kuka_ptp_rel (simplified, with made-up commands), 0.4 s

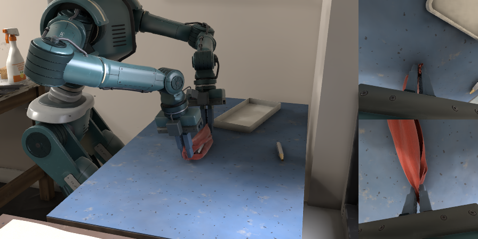R joints 70 80 -90 126 -108 61 -29, 373 -295 29, 21 17 -96, 96 -22 17, 7. L joints 77 7 -94 92 71 -70 -13, 414 -104 29, 12 -26 -96, 97 -17 16, 5. Torso joints 317. Base. Camera 502 -1342 475, -13 94 -32, 99 15 1

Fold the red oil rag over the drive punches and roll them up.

R: PTP_REL {A1 -0.02, A2 -1.60, A3 0.14, A4 -2.15, A5 3.25, A6 1.59, A7 -1.33}
R: GRIP(6.7)
L: PTP_REL {A1 -0.76, A2 -0.78, A3 0.64, A4 -2.84, A5 3.21, A6 -0.67, A7 -2.73}
L: GRIP(4.5)
